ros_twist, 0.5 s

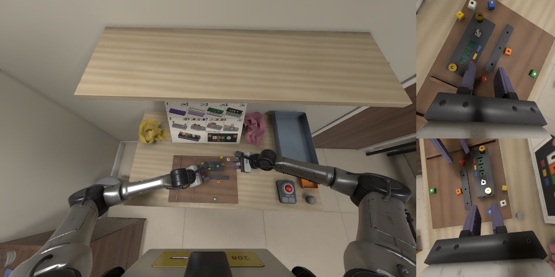R 354 -144 97, 3 67 -75, 100 -4 0, 23. L 305 22 63, 17 -60 -78, -96 -28 0, 38. Base. Head 0 69. Camera 216 0 832, 36 0 -93, 0 -100 0

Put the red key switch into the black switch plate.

right_twist: {linear: {x: 0.000, y: 0.000, z: 0.000}, angular: {x: 0.00, y: 0.00, z: 0.00}}
right_gripper: {position: 0.023}
left_twist: {linear: {x: -0.011, y: -0.001, z: 0.000}, angular: {x: 0.24, y: -0.08, z: -0.83}}
left_gripper: {position: 0.038}
cmd_vel: {linear: {x: 0.000, y: 0.000}, angular: {z: 0.000}}
head: {pan: 0.00, tilt: 0.00}
